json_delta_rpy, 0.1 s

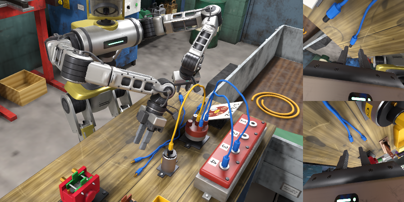R 484 -154 77, 6 -49 -87, 96 -19 18, 32. L 313 227 77, -36 29 -89, -48 -87 -9, 31. Base. Camera 1054 -646 767, -61 56 -56, 64 76 7

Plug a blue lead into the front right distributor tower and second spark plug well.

{"right": {"position": {"x": 1.4, "y": -0.8, "z": -4.1}, "rotation": {"roll": -2.6, "pitch": 2.4, "yaw": 2.3}}, "left": {"position": {"x": -3.3, "y": 3.9, "z": -4.3}, "rotation": {"roll": 0.9, "pitch": 3.1, "yaw": -1.3}}}
